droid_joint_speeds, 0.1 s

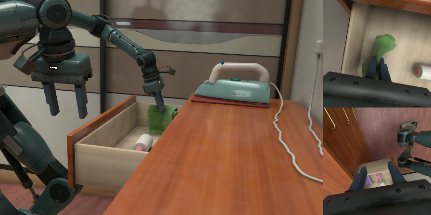R joints 49 60 -46 118 -94 93 -41, 395 -232 812, 0 26 -97, -100 0 0, 55. L joints 50 75 -77 102 56 -56 -144, 445 433 669, 31 12 -94, 0 -99 -13, 8. Torso joints 267. Base. Camera 738 -847 993, -22 95 -24, 97 23 4

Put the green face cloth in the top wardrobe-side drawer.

[0.00, 0.00, 0.00, 0.00, 0.00, 0.00, 0.00, 0.50, 0.16, -0.50, -0.51, 0.06, -0.92, -0.50, 0.79, 1.00, 0.001, 0.000, 0.000, 0.00]
